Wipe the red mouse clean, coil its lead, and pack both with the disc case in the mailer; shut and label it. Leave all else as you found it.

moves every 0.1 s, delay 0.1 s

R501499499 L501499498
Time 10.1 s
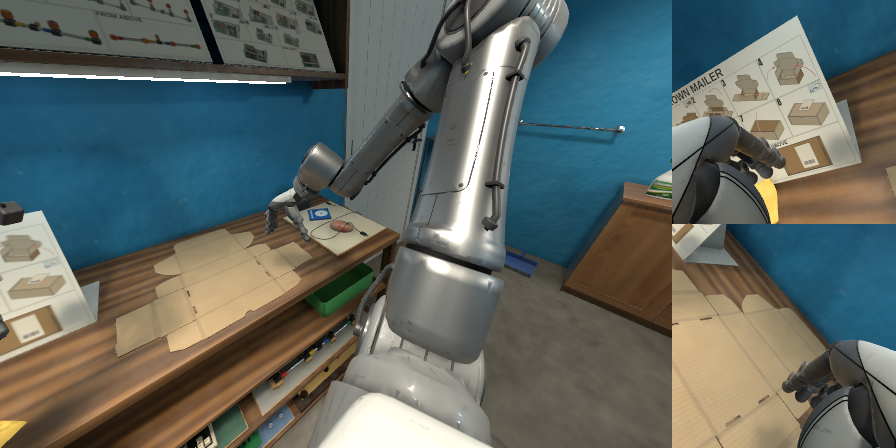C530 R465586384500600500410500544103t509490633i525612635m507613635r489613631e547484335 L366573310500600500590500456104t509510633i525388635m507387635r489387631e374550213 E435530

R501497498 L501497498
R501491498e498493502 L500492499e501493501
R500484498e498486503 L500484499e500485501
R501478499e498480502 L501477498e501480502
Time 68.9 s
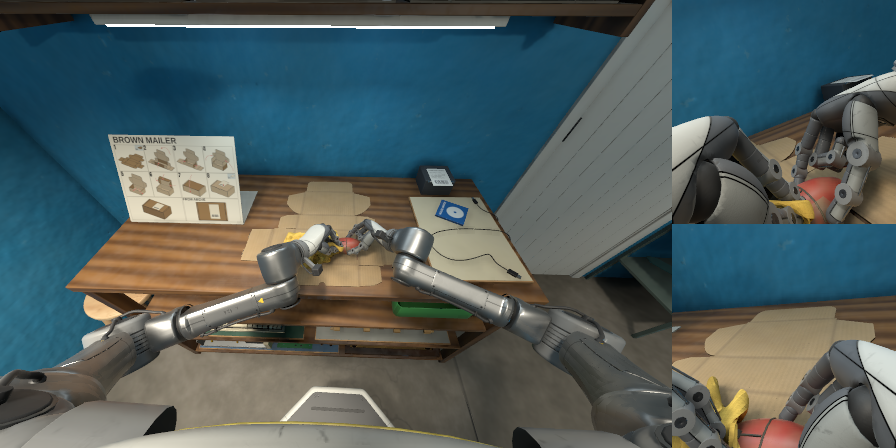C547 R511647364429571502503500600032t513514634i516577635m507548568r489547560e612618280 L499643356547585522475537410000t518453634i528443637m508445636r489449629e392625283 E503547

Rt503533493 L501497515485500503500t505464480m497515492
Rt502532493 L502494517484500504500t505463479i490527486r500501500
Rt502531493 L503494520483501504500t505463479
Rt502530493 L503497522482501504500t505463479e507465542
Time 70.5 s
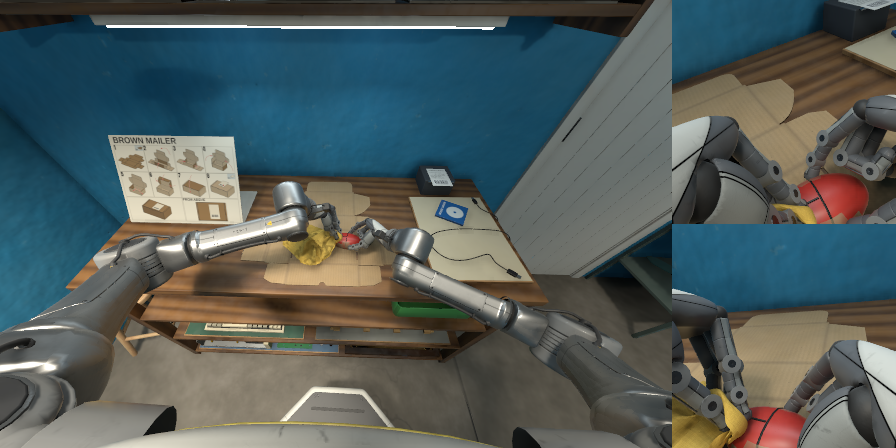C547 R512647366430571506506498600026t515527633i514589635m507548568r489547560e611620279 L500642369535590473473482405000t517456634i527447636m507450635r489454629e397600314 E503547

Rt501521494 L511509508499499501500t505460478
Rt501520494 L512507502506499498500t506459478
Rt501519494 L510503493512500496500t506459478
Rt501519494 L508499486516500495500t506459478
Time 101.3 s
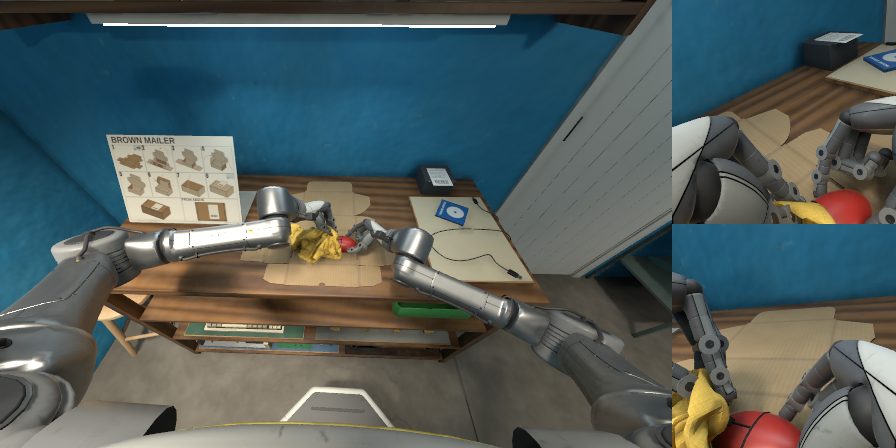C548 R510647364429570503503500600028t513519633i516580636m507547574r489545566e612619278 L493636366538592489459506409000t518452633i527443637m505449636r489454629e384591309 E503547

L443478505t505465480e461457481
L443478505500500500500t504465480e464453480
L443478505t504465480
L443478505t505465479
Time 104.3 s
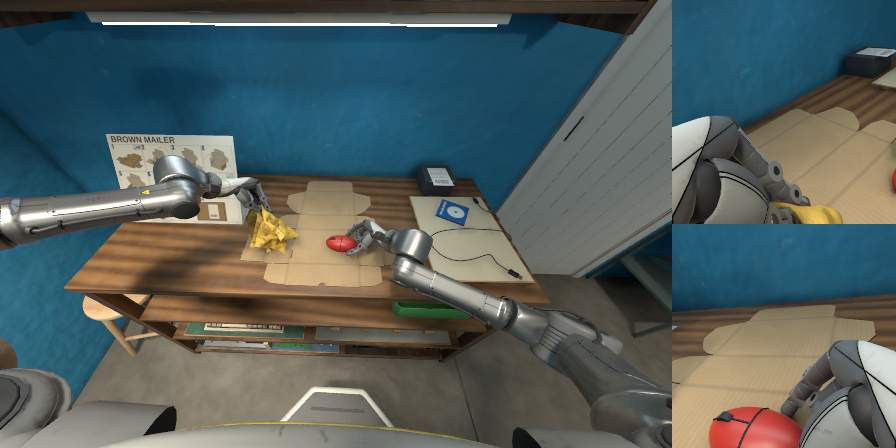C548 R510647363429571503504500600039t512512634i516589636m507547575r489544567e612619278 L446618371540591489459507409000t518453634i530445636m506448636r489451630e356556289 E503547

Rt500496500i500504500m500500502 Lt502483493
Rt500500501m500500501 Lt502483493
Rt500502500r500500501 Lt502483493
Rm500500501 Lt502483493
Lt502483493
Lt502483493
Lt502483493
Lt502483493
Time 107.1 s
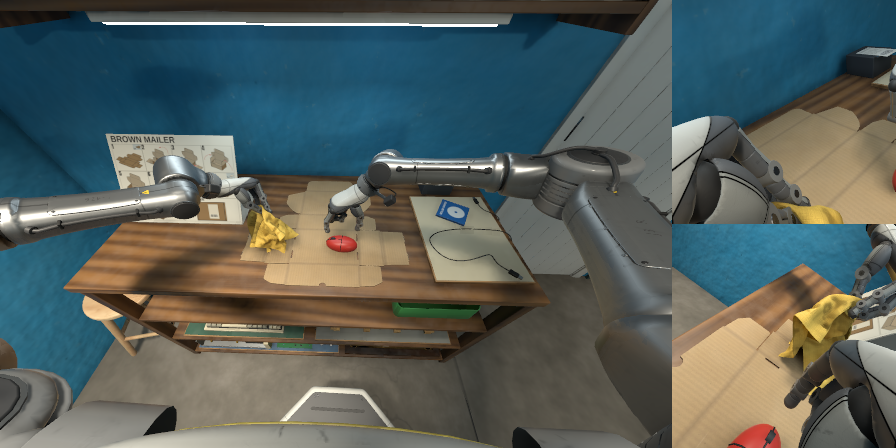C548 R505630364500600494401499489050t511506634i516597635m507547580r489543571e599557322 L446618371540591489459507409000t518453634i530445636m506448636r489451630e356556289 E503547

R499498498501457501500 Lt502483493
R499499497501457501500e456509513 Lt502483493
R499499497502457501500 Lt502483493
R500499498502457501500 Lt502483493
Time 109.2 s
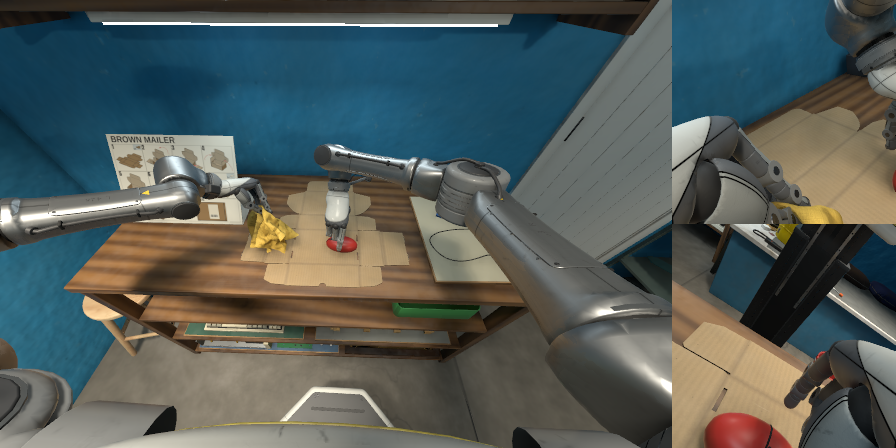C548 R503641364500600499484499401050t511506634i516597635m507547580r489543571e562568330 L446618371540591489459507409000t518453634i530445636m506448636r489451630e357556289 E503547

R501517498e490508499 Lt502483493
R501508499 Lt502483493
Lt502483493
Lt502483493
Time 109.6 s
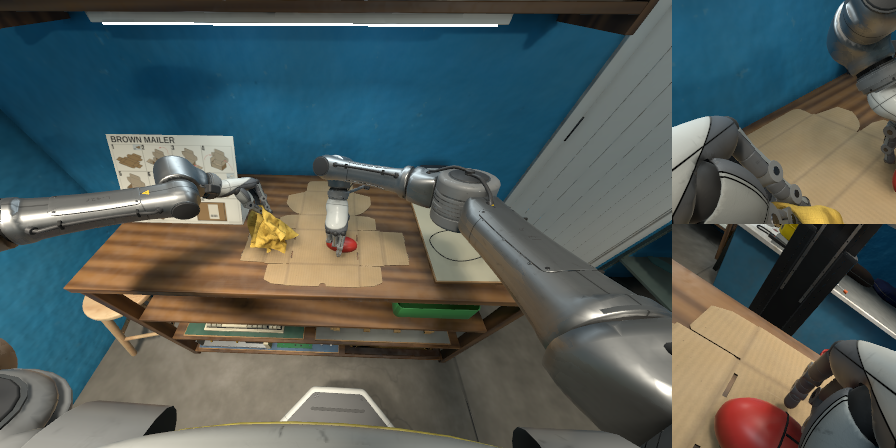C548 R503647364500600500485500401050t511506634i516597635m507547580r489543571e560572329 L446618371540591489459507409000t518453634i530445636m506448636r489451630e357556289 E503547

Lt502483493
Lt502483493
Lt502483493
Lt502483493
Lt502483493
Lt502483493
Lt502483493
Lt502483493
Rt500501500i500499500 Lt502483493
Rt501505500i500496500 Lt502483493
Rt501506500i500495500 Lt502483493
Ri500495500 Lt502483493
Rt501505500i500495500 Lt502483493
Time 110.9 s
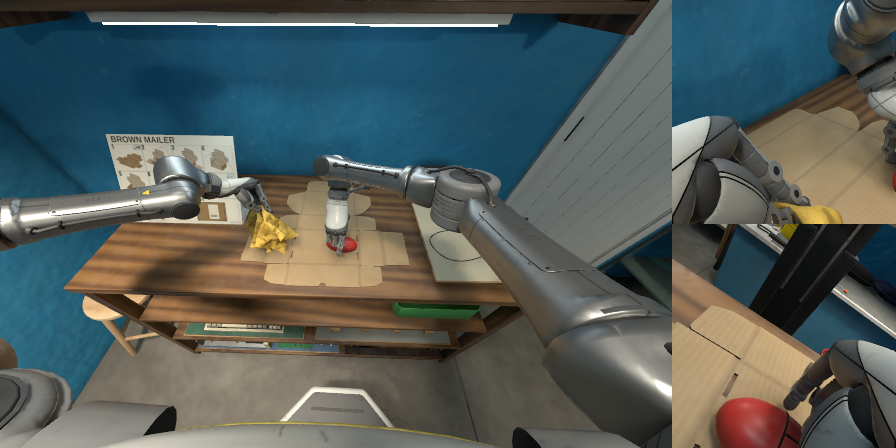C548 R503647364500600500485500401044t512509634i517594635m507547580r489543571e560572329 L446618371540591489459507409000t518453634i530445636m506448636r489451630e357556289 E503547

Rt501505500i500495500 Lt502483493
Ri500495500 Lt502483493
Ri499495500 Lt502483493
Ri499495500 Lt502483493
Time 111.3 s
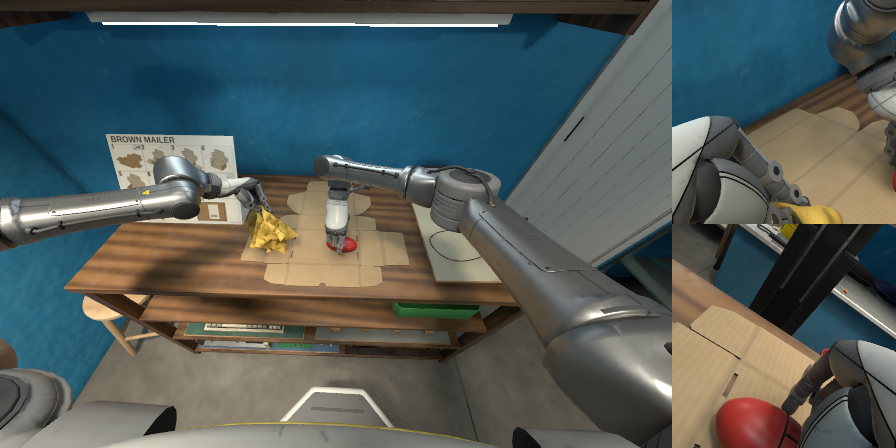C548 R503647364500600500485500401036t513515634i517588635m507547580r489543571e560572329 L446618371540591489459507409000t518453634i530445636m506448636r489451630e357556289 E503547

Rt500501500i500495500 Lt502483493
Rt500499500i501498500 Lt502483493
Rt500511499i501488498m500500498r500500498 Lt502483493
Rt501522497i502478496m500500496r500500497 Lt502483493
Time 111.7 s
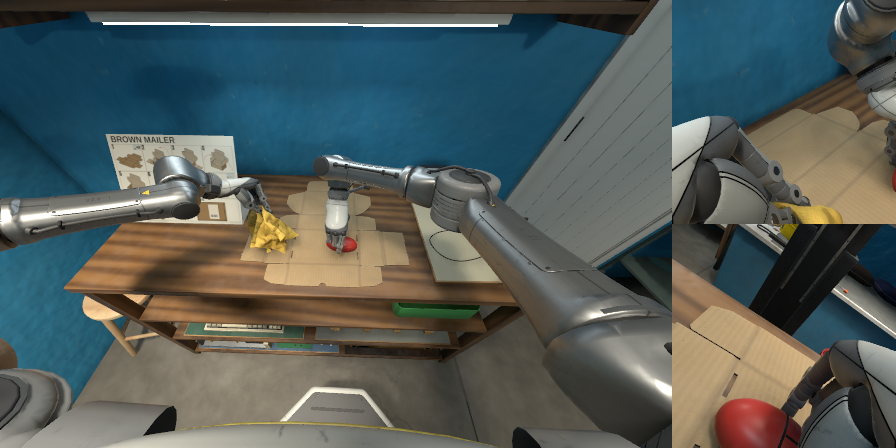C548 R503647364500600500485500401035t513514634i516584635m507547580r489543571e560572329 L446618371540591489459507409000t518453634i530445636m506448636r489451630e357556289 E503547

Rt502529495i503473494r500500497 Lt502483493
Rt502528495m500500497r500500497 Lt502483493
Rt502530493i503472493m500500497r500500497 Lt502483493
Rt502530493i503472493m500500497r500500497 Lt502483493
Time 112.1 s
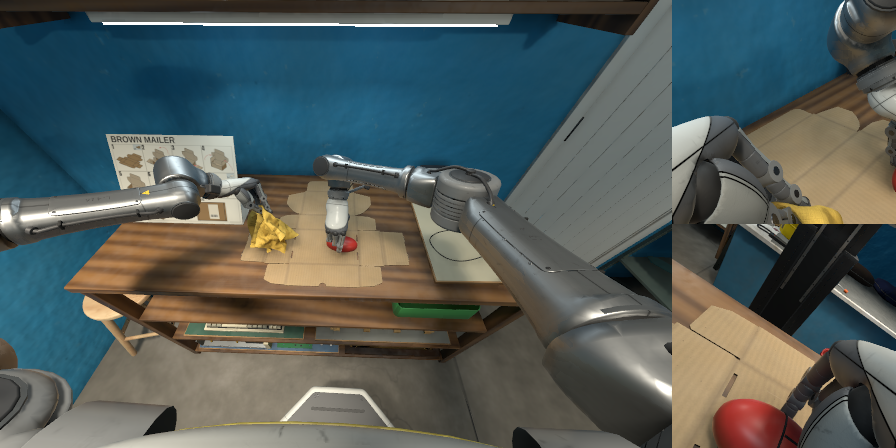C548 R503647364500600500485500401031t513517634i517582635m507547576r489543567e560572329 L446618371540591489459507409000t518453634i530445636m506448636r489451630e357556289 E503547

Rt502530493m500500497r500500497 Lt502483493
Rt502529494m500500497r500501497 Lt502483493
R501499498t502529494m500500497r500501497 Lt502483493
R503490498500503500500t502529494m500500497r500501497 L493485493503503504500t502483493
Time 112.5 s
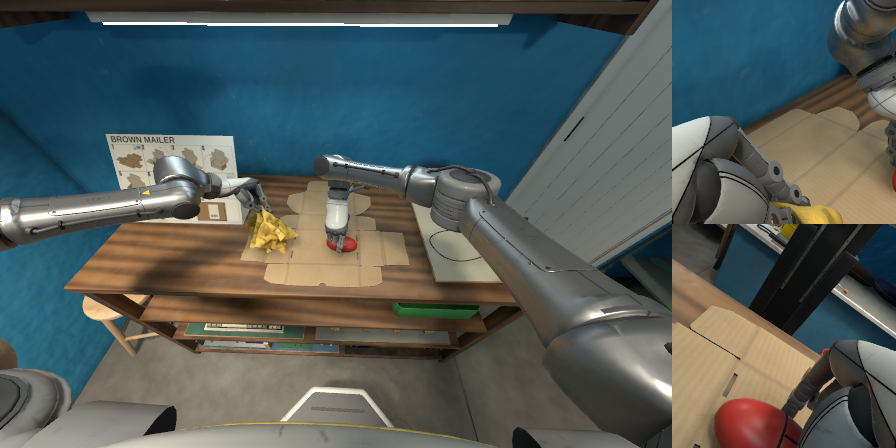C548 R503646364500600500485500401031t513517634i516582635m507547572r489544563e560571329 L446618371540591489459507409000t518453634i530445636m506448636r489451630e357556289 E503547

R506475499500509500500t502529493m500500497r500501498 L479464483508507510500t502483493
R512467499500515501500t502529493m500501497 L470449476512510513500t502481492r500501500
R518469497500520501500t502529493r500502499 L467446474513511514500t502478490i491517493m499508495r500501499
R528478498500525501500t502529493e548488494 L464450477512510515500t503474488i491519492m499509495r500502499
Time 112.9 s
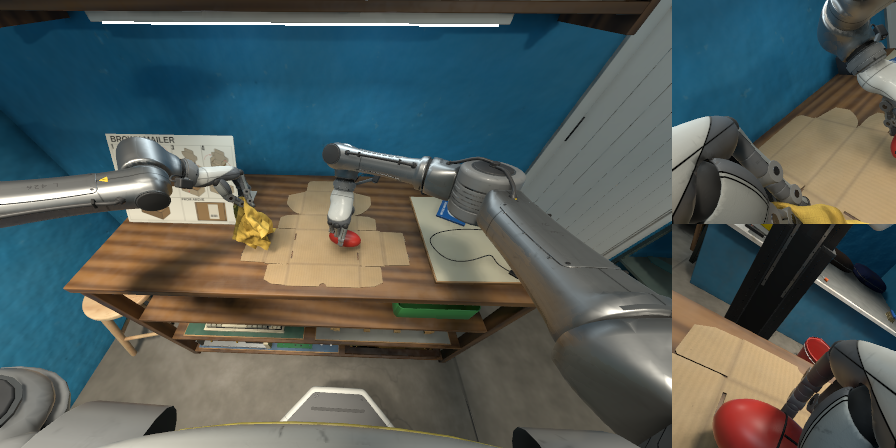C548 R507637363500600500470501405031t513517634i516582635m507548568r489545561e568568329 L436603364526597498448513415000t518453633i530445636m506448636r489451630e353544280 E503547

R537486500500530501500t502529494e556490489 L460458481511510515500t503470485i490520491m499511494
R543491500499534501500t502529494e562493482 L454467486508505511500t504467482i490522489m500511493
R545493499499535501500t502529493e561495477 L448475490504498505500t505464479i491527486m499513492r500502499
R546493498500535500500t502529493e559493473 L441484494500493501500t505464479
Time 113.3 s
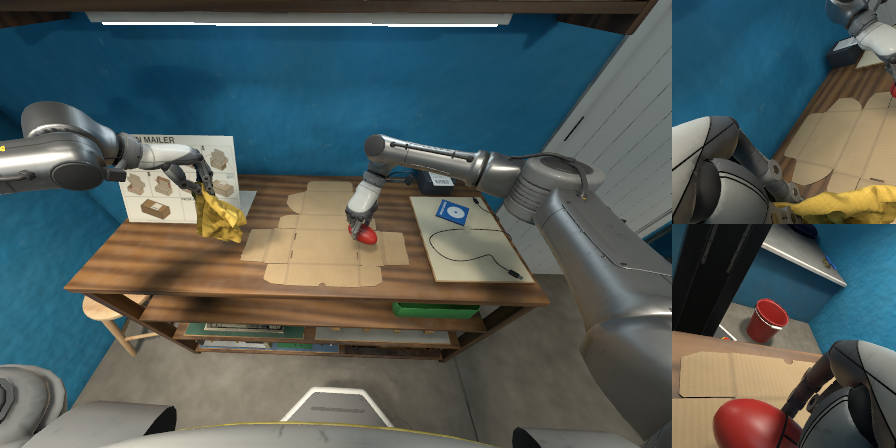C548 R521631363500600501431501428031t513517634i516582635m507548568r489547560e592563324 L416587358509599511438515423000t518452633i527443636m508447636r489453630e349527262 E503547

R545493499500535500500t502529493e556491469 L436491498499491500500t504467483i492525488m497513493r500501500
R545493499500535501500t502529493e552489467 L434495500499491500500t505464479i491527486m498515491
R545494499500535501500t502529493e547489465 L433496501500491501500t505464479m497515492
R545495499500535501500t502529493e544487462 L434497501500491501500t505464479i491528486r500500499
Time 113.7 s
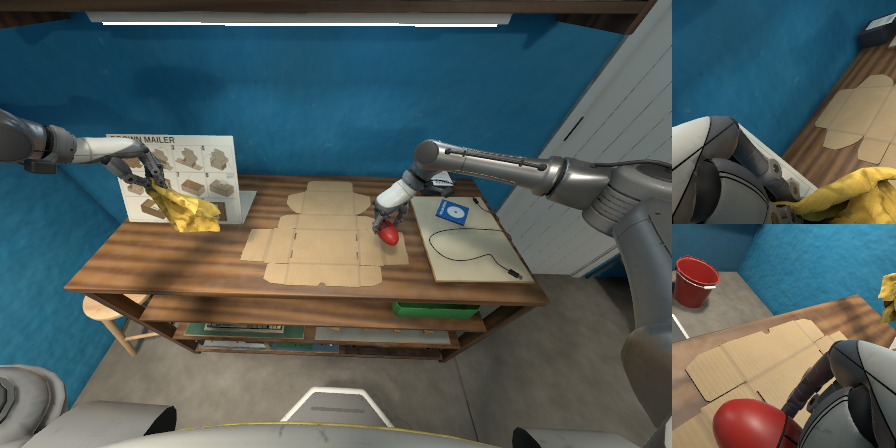C548 R540628363501600501404501472031t513517634i516582635m507548568r489547560e616558312 L389583358508599512448515416000t518452633i527443637m508446637r489454629e349519249 E503547

R545495499500535501500t502529493e537485464 L436498500499491501500t505464479
R545497499500535501500t502529493e534485463 L441501499499490501500t505464479
R544500499500534500500t502529493e529486465 L448505498499489501500t505464479
R544502499500534500500t502529493e523487468 L459511497498487501500t505464479
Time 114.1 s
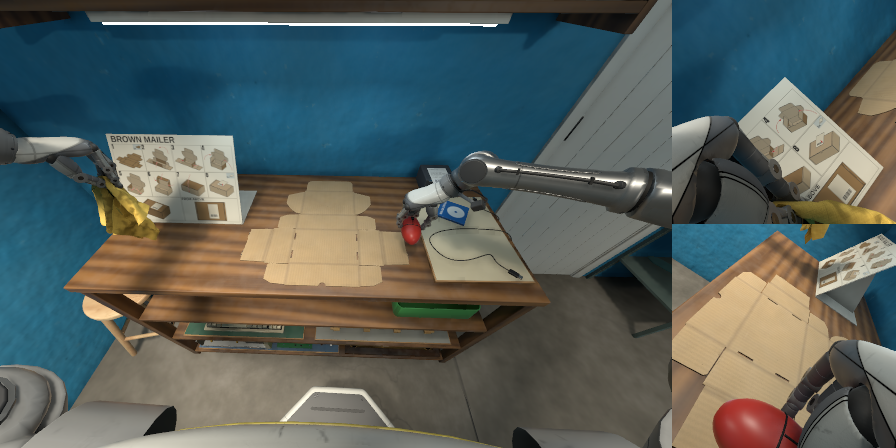C548 R559627363500600500403500524031t513517634i516582635m507548568r489547560e633551295 L362584359507599513461514409000t518452633i527443637m508446637r489454628e350517245 E503547

R544503499501535500500t502529493 L469515496498484502500t505464479
R543506499501535500500t502529493 L478523494496482502500t505464479
R542506499501534500500t502529493 L485526493496481502500t505464479
R543507499501534500500t502529493 L491532494497485502500t505464479
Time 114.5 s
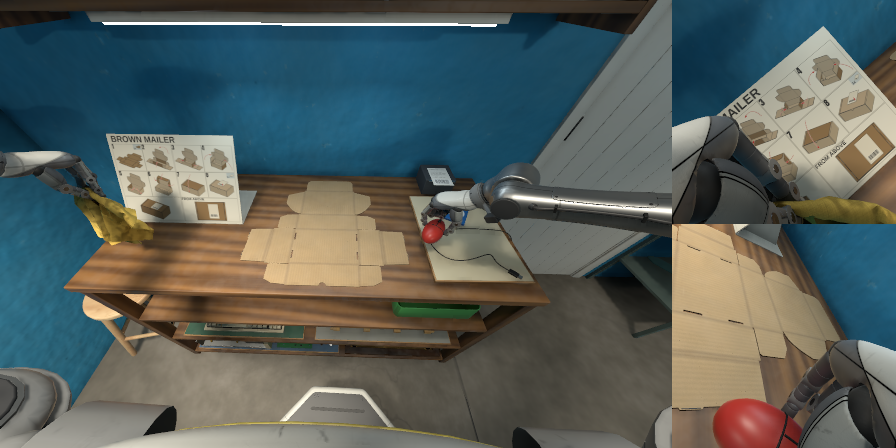C548 R577629363500600500427500569031t513517634i516582635m507548568r489547560e642547281 L349592358503600509483509402000t518452633i527443637m508446637r489454628e350518245 E503547

R543507499501535500500t502529493 L495536496499490501500t505464479
R543507500501535500500t502529493 L498541497500494501500t505464479
R542508500500535500500t502529493 L500545498t505464479
R536514500500532499500t502529493 L501548499t505464479
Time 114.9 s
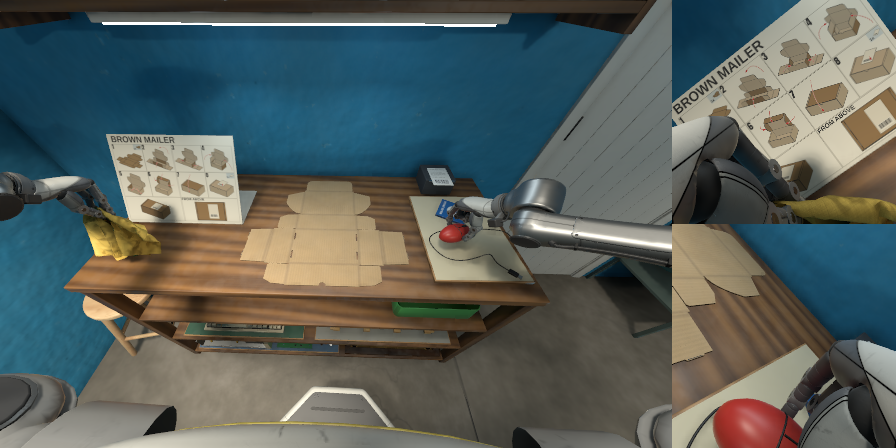C548 R595632363499600500470500595031t513517634i516582635m507548568r489547560e648551269 L346608356500600507496507400000t518452633i527443637m508446637r489454628e349521247 E503547

R526522500501526499500t502529493 L501549500t505464479
R514525500501517499500t502529493 L502546500t505464479
R506522500500508499500t502529493 L502542499t505464479
R502514500500503499500t502529493 L502529498t505464479
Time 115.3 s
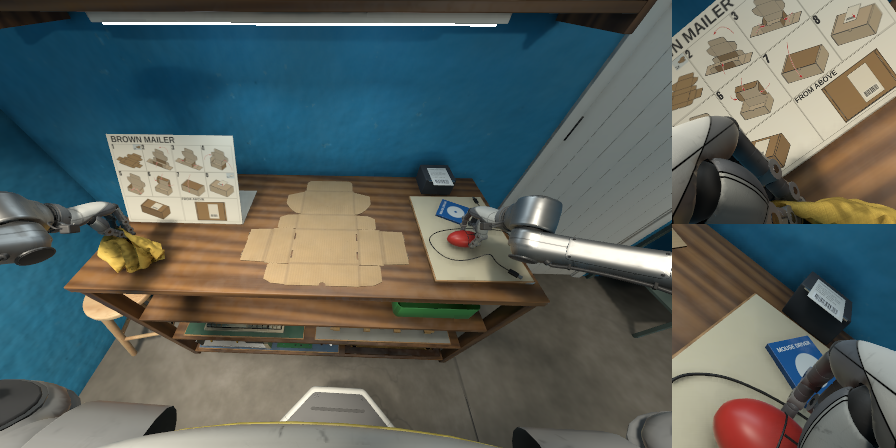C548 R604640363499600500503500600031t513517634i516582635m507548568r489547560e649559265 L346628356500600507496507400000t518452633i527443637m508446637r489454628e346530253 E503547

R501506499t502529493 L501513498t505464479
Rt502529493 Lt504467482i492526488m497514492r500499501
Rt502529493 Lt503475488i493521491m498511494r500498501
Rt502529493 Lt502483493i495517493m498509495
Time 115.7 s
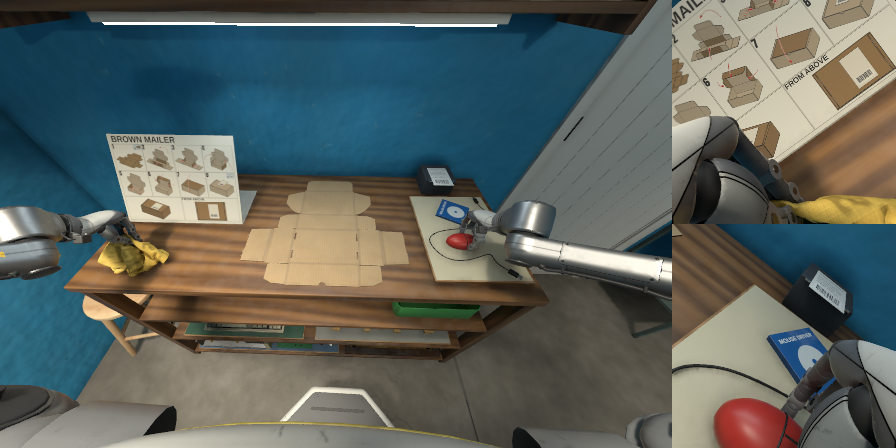C548 R605643363500600500504500600031t513518634i516582635m507548568r489547560e648562266 L346634356500600507496507400000t518453633i527443637m508446637r489453629e346536255 E503547

Rt501529493 Lt501484493m497508495r500498501
Rt501529493 Lt502483493i494515494
Rt501529493 L502499499t502483493
Rt501529493 Lt502483493
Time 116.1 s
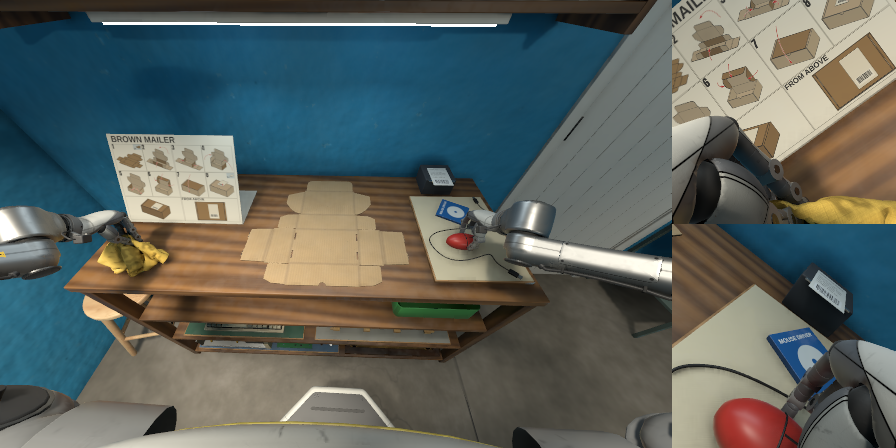C548 R605643363500600500504500600031t513517634i516582635m507548568r489547560e648562266 L346634356500600507496507400000t518453634i529445636m506446637r489451630e346536255 E503547

Rt501529493 Lt502483493i494515494
Rt501529493 Lt502483493
Rt501529493 L501499498t502483493
Rt501521496i503479496 L501502498t502483493
Rt500506499i501494499 L501515499t502483493
Rt500499500i500501500 L501525499t501484494i494514495r500499500
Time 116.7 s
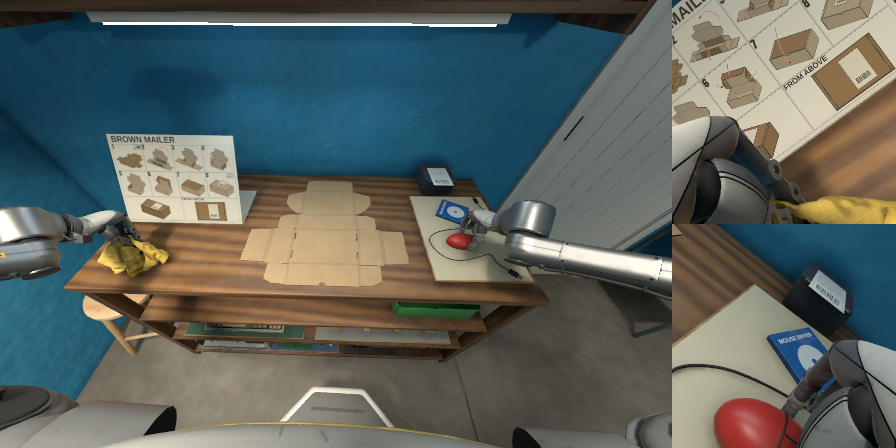C548 R605643363500600500504500600031t513517634i516582635m507548568r489547560e648562266 L346634356500600507496507400000t518453634i528444636m505447636r489451630e345536255 E503547

L500519498t499497498i496502499m501496499r499489502
Lt496519501i499484501m502477500r499475503
Rt500500499i500501500 Lt495528501i499472500m501464501r500464502
Rt500498500i500503500 Lt495533500i499469498m500473500r501474500
